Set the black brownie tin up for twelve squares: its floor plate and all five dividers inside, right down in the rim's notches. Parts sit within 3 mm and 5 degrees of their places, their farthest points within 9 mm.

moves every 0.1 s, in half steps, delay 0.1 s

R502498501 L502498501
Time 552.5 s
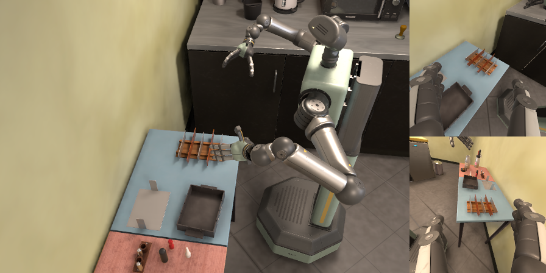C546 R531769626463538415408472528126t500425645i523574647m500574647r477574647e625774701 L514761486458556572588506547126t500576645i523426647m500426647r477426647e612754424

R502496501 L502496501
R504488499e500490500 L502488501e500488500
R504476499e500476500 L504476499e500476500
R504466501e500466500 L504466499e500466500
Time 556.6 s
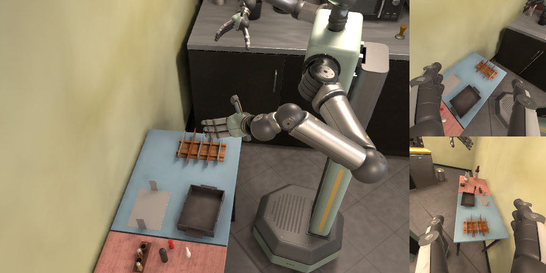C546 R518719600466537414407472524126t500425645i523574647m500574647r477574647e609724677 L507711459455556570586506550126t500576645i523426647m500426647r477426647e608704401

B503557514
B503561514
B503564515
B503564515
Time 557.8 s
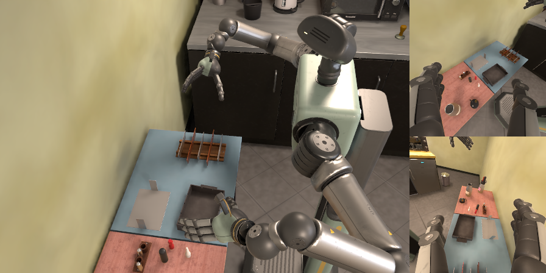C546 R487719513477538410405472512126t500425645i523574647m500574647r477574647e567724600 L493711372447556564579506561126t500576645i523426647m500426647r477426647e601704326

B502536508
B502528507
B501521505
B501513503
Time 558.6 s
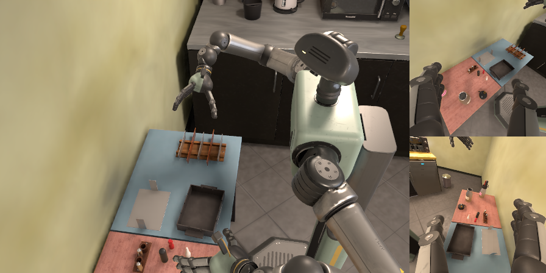C546 R482719494479538410405472510126t500425645i523574647m500574647r477574647e561724585 L492711354445556562578506563126t500576645i523426647m500426647r477426647e601704312

hold
hold
E494501
E475503
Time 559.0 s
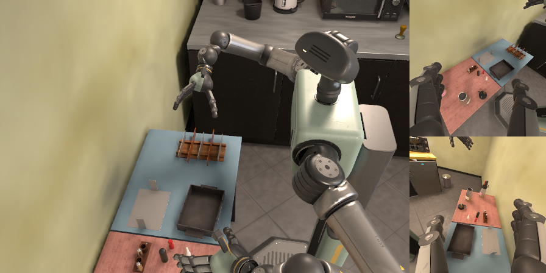C546 R482719494479538410405472510126t500425645i523574647m500574647r477574647e560724585 L492711353445556562578506563126t500576645i523426647m500426647r477426647e601704312

E445506
E412510
E383514
E363516
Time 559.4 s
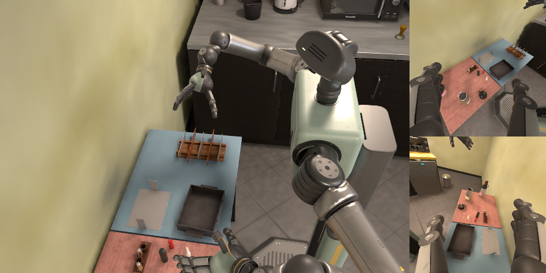C546 R482719494479538410405472510126t500425645i523574647m500574647r477574647e560724585 L492711354445556562578506563126t500576645i523426647m500426647r477426647e601704311

E355517
E358517
E375515
E403511
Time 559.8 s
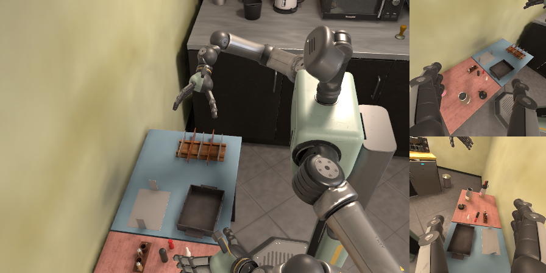C546 R482719494479538410405472510126t500425645i523574647m500574647r477574647e560724585 L492711353445556562578506563126t500576645i523426647m500426647r477426647e601704311

E437507
hold
hold
hold
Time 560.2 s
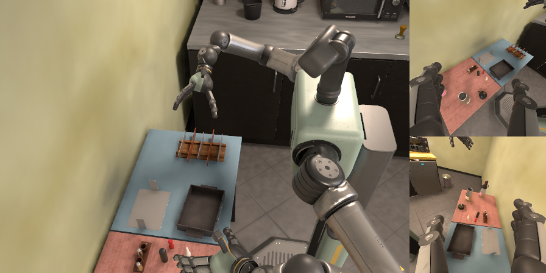C546 R482719494479538410405472510126t500425645i523574647m500574647r477574647e560724585 L492711354445556562578506563126t500576645i523426647m500426647r477426647e601704311

hold
hold
hold
R498508501498504501500 L491498504495500504500t500499500i500501500m500501500r500501500
R494518502496508501500t500504500i500496500m500496500r500496500 L474500509490502507500t500496500i500504500m500504500r500504500
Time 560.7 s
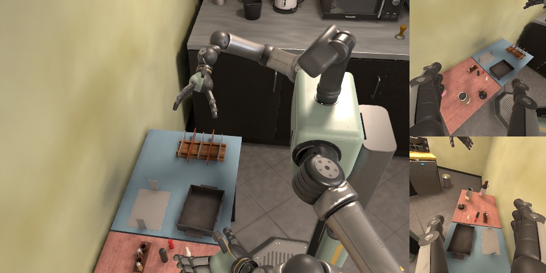C546 R482720494478537410405472511126t500425645i523574647m500574647r477574647e561724585 L491711354445556562578508563126t500575645i523426647m500426647r477426647e600704311

R485530504493512500500t500507500i500493500m500493500r500493500 L454502515484504512500t500492500i500508500m500508500r500508500
R478542504493516500500t500510500i500490500m500490500r500490500 L437504522480504517500t500490500i500510500m500510500r500510500
R474552502490522500500t500510500i500490500m500490500r500490500 L422506533478504521500t500489500i500510500m500510500r500510500
R473554500489524498500t500509500i500490500m500490500r500490500 L414508541479506523500t500491500i500510500m500510500r500510500
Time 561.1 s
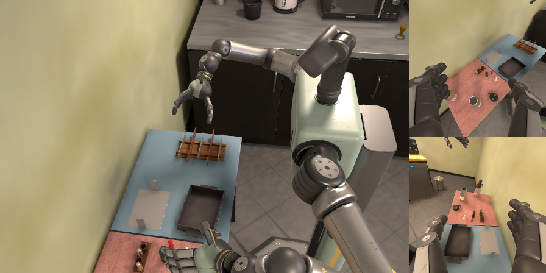C546 R477728494468532411407473524110t500435646i523563647m500563647r477563647e567730584 L477712358440557556578525558110t500565645i523438647m500438647r477438647e590700308

R471556501489526498500t500507499i500489499m500489499r500489499 L413510547483506525500t500493500i500510500m500510500r500510500e428490484
R471556501490526497500t500506499i500489499m500489499r500489499 L415512550486506525500t500494500i500511500m500511500r500511500e429494488
R474554502492526496500t500506500i500489500m500489500r500489500 L418514553488504524500t500494500i500511500m500511500r500511500
R476552501492526496500t500507499i500490500m500490500r500490500 L421516558492504523500t500493500i500511500m500511500r500511500
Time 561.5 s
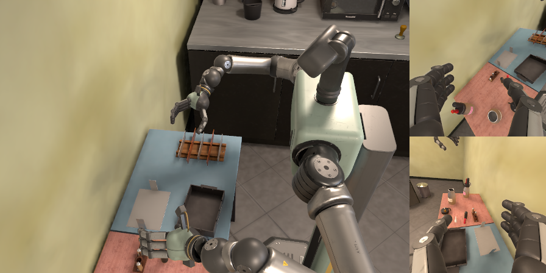C546 R469741494452527417413478543090t500442645i523550646m500550646r477550646e573739581 L458715369433552553574544550089t500557646i523450647m500450647r477450647e574698305

R476552501492526496500t500508499i500489500m500489500r500489500 L425520563498502521500t500492499i500511500m500511500r500511500
R473550500494526495500t500509500i500489500m500489500r500489500 L428522564501500519500t500491499i500512500m500512500r500512500
R473552500495528494500t500510500i500488500m500488500r500488500 L430526567503500518500t500491500i500512500m500512500r500512500
R473552500494528492500t500510500i500488500m500488500r500488500 L431530568505498516500t500490500i500512500m500512500r500512500
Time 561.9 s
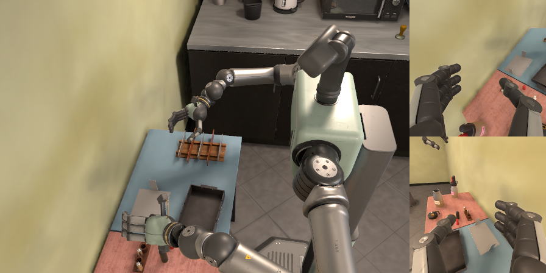C546 R463752495437525426422484561068t500451645i523537646m500537646r477537646e577747576 L441720383428543554568554549067t500549645i523464647m500464647r477464647e558695305

R473552500494526492500t500510500i500488500m500488500r500488500 L435536570506496515500t500490500i500512500m500512500r500512500
R473552500496528491500t500510500i500490500m500490500r500490500 L438540571510494513500t500490500i500506500m500506500r500506500
R473552500496528491500t500510500i500495500m500495500r500495500 L441544568513492510500t500490500i500506500m500506500r500506500
R472554499496528491500t500511500i500497500m500497500r500497500 L444548569515490506500t500489500
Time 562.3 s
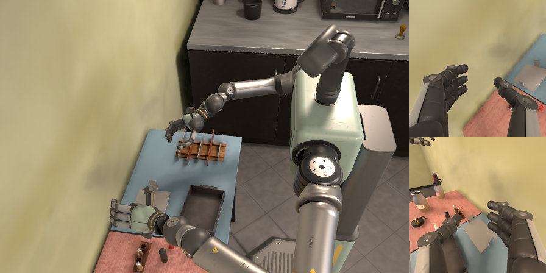C546 R456764495425527439436492576045t500462645i523525646m500525646r477525646e579756569 L427729398422532554561557555046t500538645i523474647m500474647r477474647e540695309

R472554499497528490500t500512500i500498500m500498500r500498500 L447554566515486504500t500488500e405514540
R472554499499530488500t500503500 L450560567517484503500t500497499i500503499m500503499r500503499e406520547
R470554500499530488500t500512496i500492498m500492498r500492498 L456564562518482497500t500487496i500508498m500508498r500508498
R470552500499528488500t500502500i500499500m500499500r500499500 L461572559517480493500t500497500i500501500m500501500r500501500
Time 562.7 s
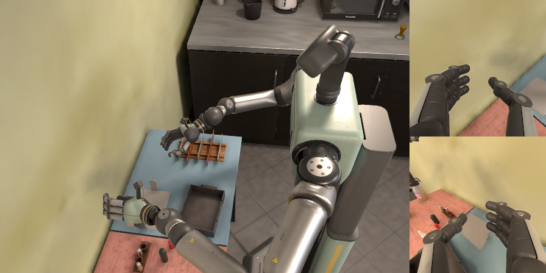C546 R448777495416533456453498588032t500472644i523522646m500522646r477522646e578765558 L415742412416526548555549568032t500528644i523479646m500479646r477479646e521699319

R473550500499528488500t500502500e484528452 L466576555517476490500t500498500i500499500m500499500r500499500
R473550500499528488500t500508498i500498499m500498499r500498499e483526450 L472580553516476485500t500500502i500496501m500496501r500496501
R472548499500528490500t500500501i500502501m500502501r500502501e480524445 L480582550514476482500
R472548499502526489500t500501500i500501500m500501500r500501500 L485586546515476479500t500499500
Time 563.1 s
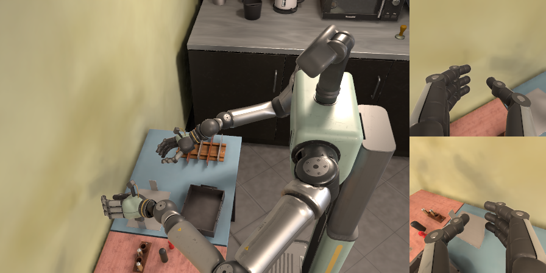C546 R441788495412541474472502596025t500477643i523520646m500520646r477520646e575770547 L408760423412531536546534582030t500525645i523477647m500477647r477477647e506708332

R473546500502526489500t500498502i500503501m500503501r500503501 L492590543512476476500e464562562
R473544500502524489500t500499501 L499590538511476474500e480580557
R474542499502524489500 L505590536511476472500e494590556
R477540499501524492500 L512590536509478468500e504594559
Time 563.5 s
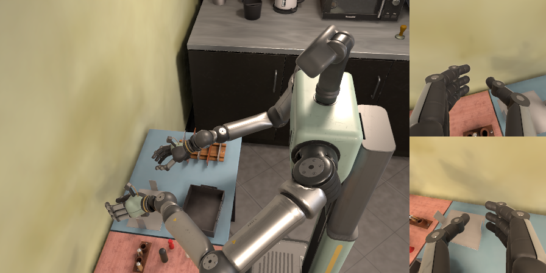C546 R435799495413549490491503600030t500475645i523523647m500523647r477523647e569774537 L406780432414545524535518592030t500525645i523477647m500477647r477477647e501724345

R477538499501522492500 L519592536508478467500e512596563
R478538501503520490500 L523590535506480468500e518594569
R480534500504520492500 L528584534506482468500e526592573
R482532499502518493500 L528574531505484469500e531584572
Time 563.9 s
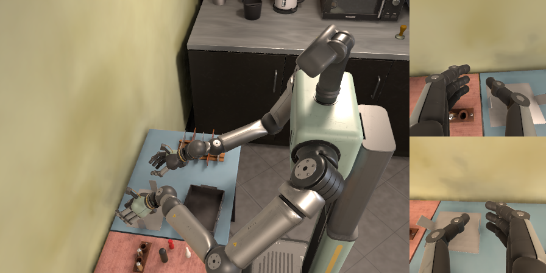C546 R429809495417555506508501600030t500475645i523523647m500523647r477523647e561774528 L412803441426566514523504597030t500525645i523477647m500477647r477477647e506745359

R484526499501514494500 L528560524503488473500e527566567
R490518500502510496500 L524544519503490480500e522546553
R494510502500508497500 L518528514502492486500e514530539
R497506500 L512516509501496492500e509520528
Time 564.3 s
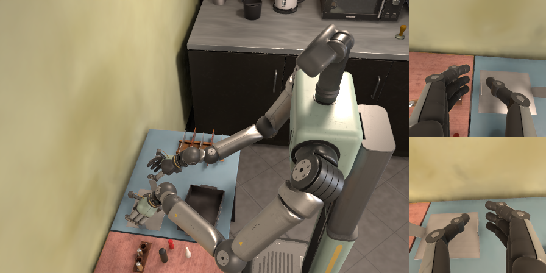C546 R426813495419557512515500599030t500475645i523523647m500523647r477523647e556774523 L416812444435575511517500599030t500525645i523477647m500477647r477477647e511756370

R498502501500502500500 L505506504e506512518
L504502502499500498500e507508512
Le506508511
hold
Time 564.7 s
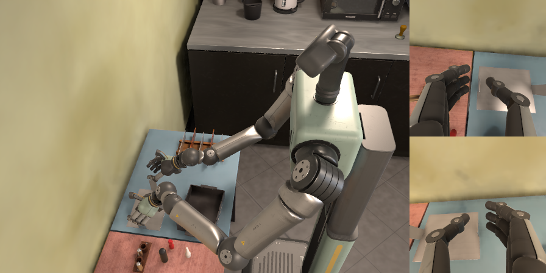C546 R426813495419557513516500599030t500475645i523523647m500523647r477523647e556774522 L416813445437577510516500599030t500525645i523477647m500477647r477477647e513759372

L503500500
hold
hold
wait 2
L503496500
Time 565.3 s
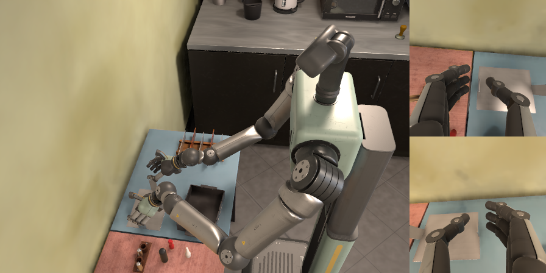C546 R426813495419557513516500599030t500475645i523523647m500523647r477523647e556774522 L416813445437577510516500599030t500525645i523477647m500477647r477477647e513759372

R506498501
L506496501
hold
hold
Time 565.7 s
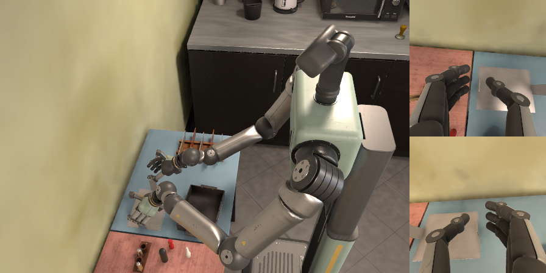C546 R426813495419557513516500599030t500475645i523523647m500523647r477523647e556774522 L417813445437577510516500599030t500525645i523477647m500477647r477477647e513759372

hold
R500504497t500502500i500498500m500498500r500498500 L500504507t500499500i500502500m500502500r500502500e501504512
R498514494t500505500i500495500m500495500r500495500 L501512512t500496500i500505500m500505500r500505500e505508516
R499526496497500500500t500505500 L502524509i500505500m500505500r500505500e509512518
R502532499t500505500i500495500m500495500r500495500 L502532503500502503500t500496500i500505500m500505500r500505500e513514518
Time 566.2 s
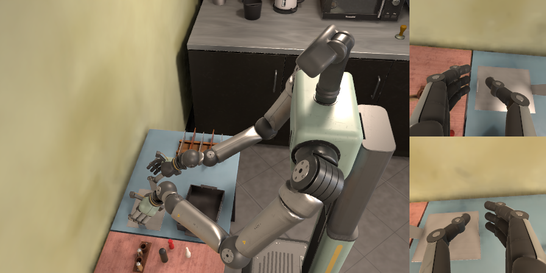C546 R426816494419557512516501599023t500478645i523519647m500519647r477519647e556774521 L416816446437577510516500599024t500522645i523481647m500481647r477481647e514761375

R504538502t500505500i500495500m500495500r500495500 L504538502t500496500i500505500m500505500r500505500e513514518
R503538500t500505500i500495500m500495500r500495500 L504538499t500496500i500505500m500505500r500505500
R503534500t500505500i500495500m500495500r500495500 L503532500t500496500i500505500m500505500r500505500
R503526500t500505500i500495500m500495500r500495500 L503526500t500496501i500505500m500505500r500505500
